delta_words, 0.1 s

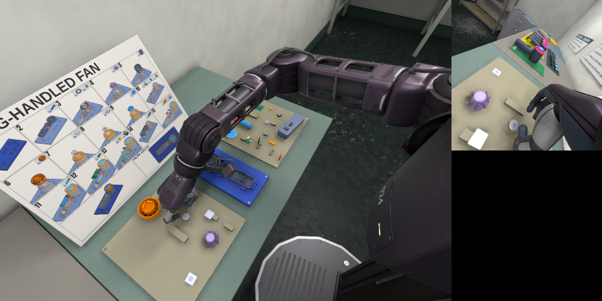R -107 514 220, 0 100 0, -66 0 -75, 13, tips 14 21 90, 14 57 91, 5 36 62, -8 34 55, -18 33 50. Base. Camera 561, -2 79 61, 100 2 0

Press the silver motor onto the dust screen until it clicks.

R down 4 open 1t500500500i500501500m500500501r500500500l500500500 B500500500
